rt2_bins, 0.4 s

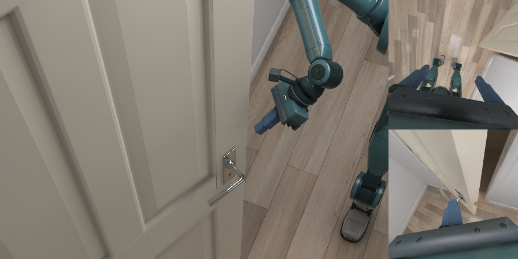R 451 -431 1175, 47 -52 -71, -83 -54 -15, 0. L 351 -23 1147, 0 0 -100, 0 -100 0, 110. Camera 1253 -184 2480, -48 -25 -84, -41 91 -4

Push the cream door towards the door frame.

0 139 99 126 122 101 100 255 128 128 128 128 128 128 0
